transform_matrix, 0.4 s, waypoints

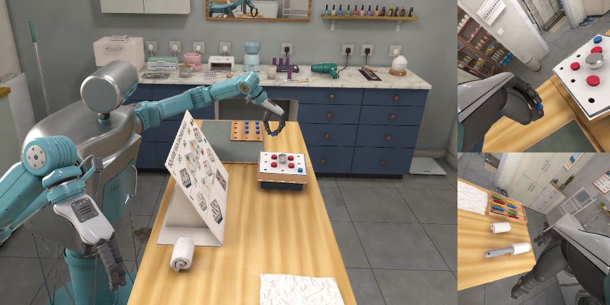R 466 -553 1072, 0 0 -100, 87 -50 0, 96, tips 15 -12 123, 21 106 124, 4 106 125. L 630 423 961, 0 0 -100, -96 -29 0, 10, tips 15 -33 124, 24 -58 125, 6 -59 125. Base. Camera 836 -1047 1588, -23 87 -44, 97 26 1
right matrix: 0.501 0.865 0.000 0.466 0.865 -0.501 -0.002 -0.553 -0.002 0.000 -1.000 1.072; gripper: 0.096; thumb: 0.015 -0.012 0.123; index: 0.021 0.106 0.124; middle: 0.004 0.106 0.125
left matrix: 0.294 -0.956 -0.005 0.630 -0.956 -0.294 0.002 0.423 -0.003 0.004 -1.000 0.961; gripper: 0.010; thumb: 0.015 -0.033 0.124; index: 0.024 -0.058 0.125; middle: 0.006 -0.059 0.125
base: 0.000 0.000 0.000

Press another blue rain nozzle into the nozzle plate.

right matrix: 0.501 0.865 0.000 0.465 0.865 -0.501 -0.001 -0.553 -0.001 0.000 -1.000 1.072
left matrix: 0.198 -0.980 -0.002 0.736 -0.980 -0.198 0.003 0.301 -0.003 0.002 -1.000 0.971; gripper: 0.000; thumb: 0.016 -0.043 0.121; index: 0.023 -0.054 0.124; middle: 0.006 -0.054 0.123
